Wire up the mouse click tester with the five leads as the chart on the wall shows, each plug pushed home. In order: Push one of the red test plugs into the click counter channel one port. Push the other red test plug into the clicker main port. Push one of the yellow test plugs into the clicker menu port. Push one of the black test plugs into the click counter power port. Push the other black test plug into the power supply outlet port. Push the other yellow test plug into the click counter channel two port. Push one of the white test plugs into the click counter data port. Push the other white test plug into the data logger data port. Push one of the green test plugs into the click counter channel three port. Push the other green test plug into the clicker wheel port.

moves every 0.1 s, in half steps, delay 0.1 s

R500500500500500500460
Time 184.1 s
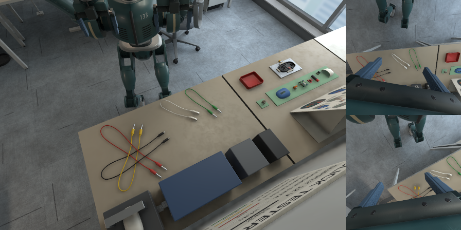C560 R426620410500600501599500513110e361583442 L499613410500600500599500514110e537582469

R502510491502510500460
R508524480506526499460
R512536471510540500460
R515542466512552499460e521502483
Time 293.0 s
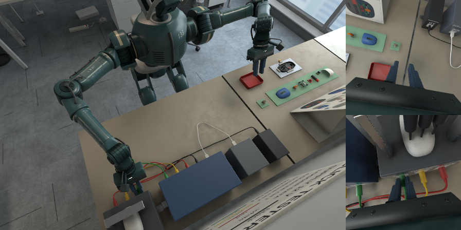C560 R465699269522586454410499456013e401636348 L601663396519590461410499455027e611634487

hold
hold
R498496502
R491474516
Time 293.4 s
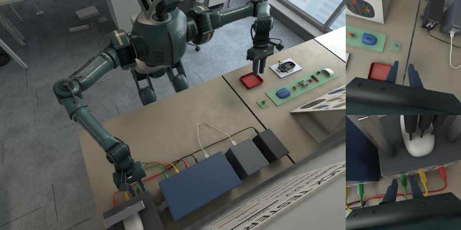C560 R465698269523586454411500455032e401636348 L601663396519590461410499455027e611634487

R484448530
R477424544e457474530
R473412555e451474537
R471410562e448482542
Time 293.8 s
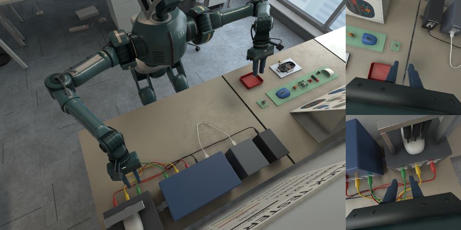C560 R461685277524585453411500455032e394632353 L601663396519590461410499455027e611634487

R469416564
R473432555
R478452542
R489476523
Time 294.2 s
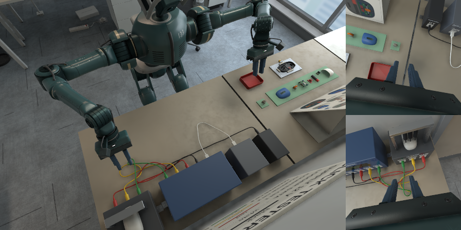C560 R454667290524585453411500455032e382630362 L601663397519590461410499455027e611634487

hold
hold
hold
hold
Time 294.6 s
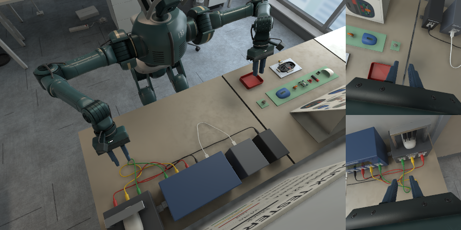C560 R454666291523585454411500455032e382630363 L601663397519590461410499455027e611634487

hold
hold
hold
hold
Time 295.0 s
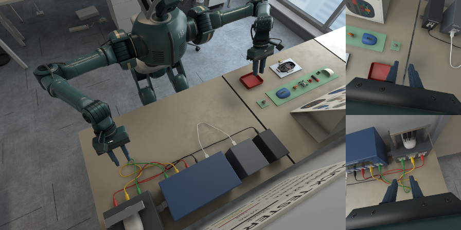C560 R454667291523586454411500455032e382630363 L601663397519590461410499455027e611634487

hold
hold
hold
hold
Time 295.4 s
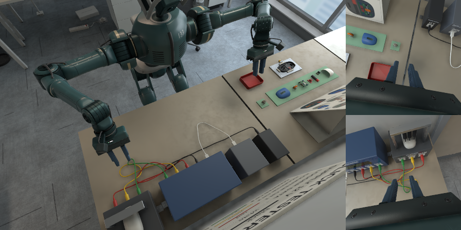C560 R454667291523586454411500455032e382630363 L601663397519590461410499455027e611634487

done
